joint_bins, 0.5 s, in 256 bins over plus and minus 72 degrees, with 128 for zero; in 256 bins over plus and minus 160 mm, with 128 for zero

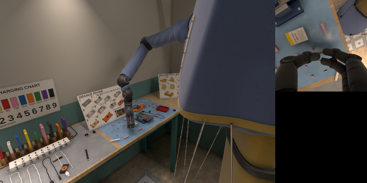R joints 81 47 -124 117 -55 -23 33, 542 -268 51, 0 0 -100, -53 85 0, 2, tips 0 -14 159, 15 13 161, -15 9 159. Torso joints 920. Base. Camera 155 649 676, 30 -89 -33, -95 -30 -5

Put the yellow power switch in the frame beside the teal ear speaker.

134 152 120 131 134 130 86 1 128 128 128 128 128 128 128 128 128 128 128 128 128
